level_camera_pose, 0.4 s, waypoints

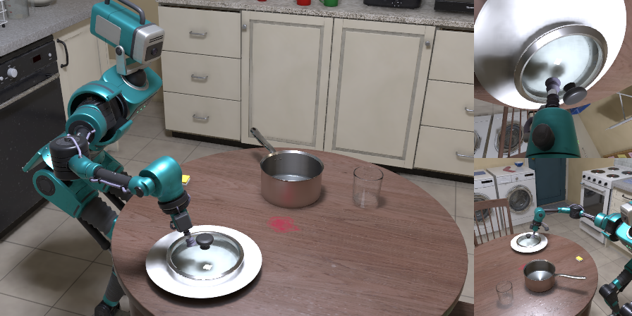R -106 800 1081, 32 94 -13, 90 -26 34, 0. Camera 858, 0 47 88, 100 0 0
R474700520532594487590474534000

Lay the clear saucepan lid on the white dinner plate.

R473705520532594487590473534000
